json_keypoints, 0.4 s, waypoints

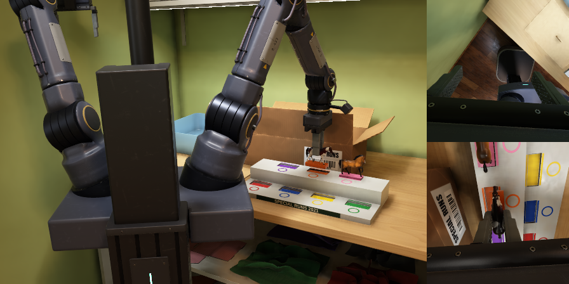R 250 -481 129, 0 0 -100, -81 59 0, 17. L 457 264 504, 0 0 -100, 0 -100 0, 110. Base. Camera -997 -123 565, 95 -3 -30, -4 -100 -4
{"right": {"points": [249.6, -481.2, 248.9, 264.7, -491.6, 128.9, 235.1, -469.9, 128.9]}, "left": {"points": [456.7, 264.2, 624.2, 456.6, 199.2, 504.2, 456.6, 329.2, 504.3]}, "base": [0.0, 0.0, 0.000]}

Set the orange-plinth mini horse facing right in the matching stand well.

{"right": {"points": [268.8, -476.0, 234.3, 274.1, -495.4, 114.9, 248.5, -476.3, 115.0]}, "left": {"points": [457.5, 264.1, 623.9, 457.4, 199.0, 503.9, 457.4, 329.0, 503.9]}}
